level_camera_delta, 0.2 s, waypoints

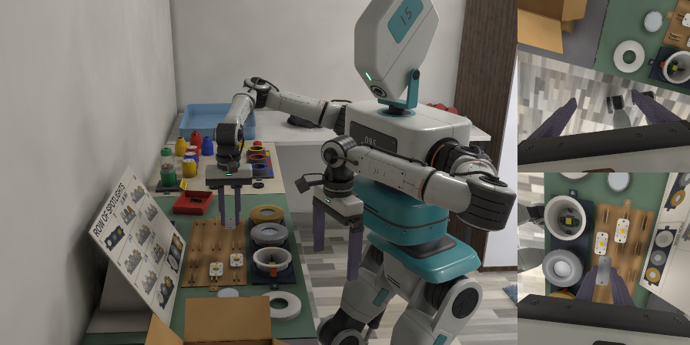R -91 665 1362, 0 100 0, -100 0 -4, 29. L 165 608 1037, 0 100 0, -43 0 90, 128. Base. Camera 778, 0 36 93, 100 1 0

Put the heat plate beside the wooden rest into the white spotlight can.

R539500466500500499496 L500500500 B500500500
